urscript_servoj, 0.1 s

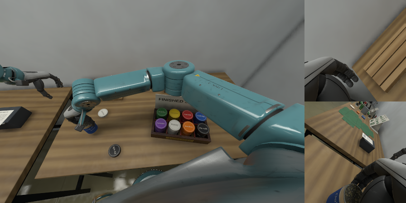R joints 86 -3 -90 85 59 -57 34, 436 181 102, 0 0 -100, 50 87 0, 46, tips 15 15 125, 21 76 125, 4 77 126. L joints 94 46 -90 66 91 -50 -4, 658 316 143, 0 0 -100, -92 38 0, 65, tips 15 -7 125, 22 -87 125, 4 -86 125. Torso joints 306. Base. Head -20 51. Camera 140 -26 515, 58 -22 -78, -35 -94 0
servoj([1.4998, -0.0599, -1.5753, 1.4771, 1.0272, -1.0032, 0.5921]) # right
rq_move(132) # right
set_thumb([0.015, 0.015, 0.125]) # right
set_index([0.021, 0.076, 0.125]) # right
set_middle([0.004, 0.077, 0.126]) # right
servoj([1.6425, 0.8004, -1.5682, 1.1437, 1.5926, -0.8774, -0.0623]) # left
rq_move(84) # left
set_thumb([0.015, -0.007, 0.125]) # left
set_index([0.022, -0.087, 0.125]) # left
set_middle([0.004, -0.086, 0.125]) # left
set_torso([0.306])
set_base([0.000, 0.000, 0.0000])
set_head([-0.3523, 0.8981])

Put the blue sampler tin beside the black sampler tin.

servoj([1.5578, -0.0383, -1.5402, 1.5155, 1.0844, -1.0431, 0.5889]) # right
rq_move(172) # right
set_thumb([0.015, 0.024, 0.124]) # right
set_index([0.021, 0.071, 0.124]) # right
set_middle([0.004, 0.073, 0.124]) # right
rq_move(83) # left
